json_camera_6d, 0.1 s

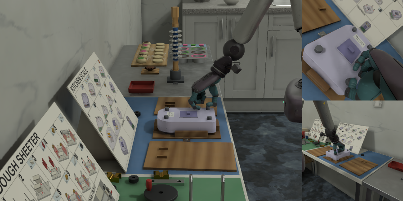R 188 33 1677, 3 94 34, -98 10 -18, 9, tips 17 31 100, 18 67 108, 6 43 74, -10 41 66, -22 39 59. Base. Camera 641, -2 -94 -33
{"arm": {"position": [0.188, 0.033, 1.677], "rotation": [0.198, 0.325, -0.925, -0.980, 0.097, -0.176], "gripper": 0.009, "thumb": [0.017, 0.031, 0.100], "index": [0.018, 0.067, 0.108], "middle": [0.006, 0.043, 0.074], "ring": [-0.010, 0.041, 0.066], "little": [-0.022, 0.039, 0.059]}, "base": [0.000, 0.000, 0.000]}

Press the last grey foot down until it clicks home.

{"arm": {"position": [0.185, 0.027, 1.674], "rotation": [0.199, 0.323, -0.925, -0.980, 0.089, -0.180], "gripper": 0.015, "thumb": [0.018, 0.024, 0.110], "index": [0.017, 0.067, 0.108], "middle": [0.006, 0.043, 0.074], "ring": [-0.010, 0.041, 0.066], "little": [-0.021, 0.039, 0.059]}, "base": [0.000, 0.000, 0.000]}
